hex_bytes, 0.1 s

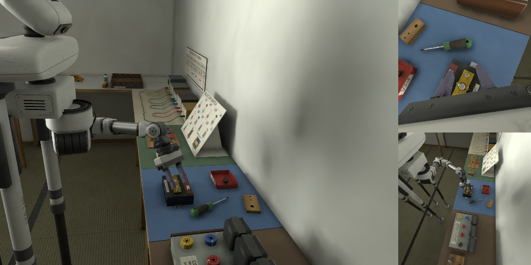R -40 618 1018, 44 82 -37, -64 0 -77, 52. Base. Camera 709, 2 37 93, 100 -7 0

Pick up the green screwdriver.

85D8258058807806FA87C800800800
